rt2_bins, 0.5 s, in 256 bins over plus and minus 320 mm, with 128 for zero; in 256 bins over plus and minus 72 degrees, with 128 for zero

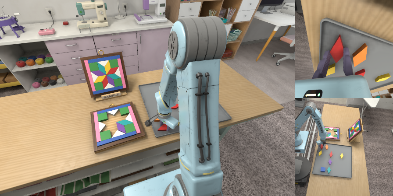R 399 -39 887, 0 0 -100, 87 49 0, 34. Base. Head -17 45. Camera 18 161 1506, 68 -21 -71, -29 -96 0

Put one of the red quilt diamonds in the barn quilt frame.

0 128 128 133 128 128 128 171 128 128 128 128 128
